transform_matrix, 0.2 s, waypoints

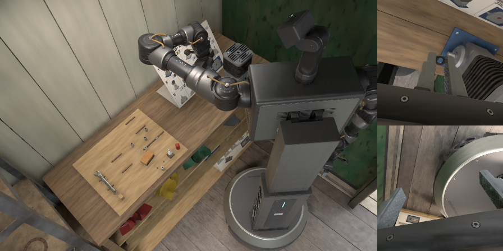R 106 -323 538, 0 0 -100, -97 26 0, 110. L 465 317 1065, 11 -12 -99, 80 -58 16, 14. Base. Camera -636 340 2332, 52 6 -85, -4 -100 -9
right matrix: -0.259 -0.966 -0.001 0.106 -0.966 0.259 -0.001 -0.323 0.001 0.001 -1.000 0.538; gripper: 0.110
left matrix: 0.593 0.797 0.112 0.465 0.805 -0.581 -0.121 0.317 -0.032 0.162 -0.986 1.065; gripper: 0.014
base: 0.000 0.000 0.000

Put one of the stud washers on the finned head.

right matrix: -0.259 -0.966 -0.001 0.106 -0.966 0.259 -0.001 -0.323 0.002 0.000 -1.000 0.538
left matrix: 0.658 0.742 0.131 0.496 0.753 -0.643 -0.140 0.276 -0.019 0.191 -0.981 1.100; gripper: 0.011
